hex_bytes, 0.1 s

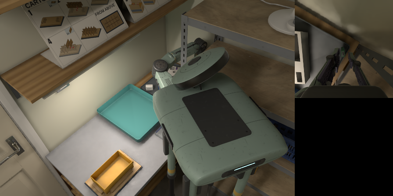R 286 1221 1443, 7 100 7, 97 -5 -23, 25. Base. Camera 1300, -6 71 70, 100 9 0

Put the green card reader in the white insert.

7EE7FA8508038007DFC9E800800800
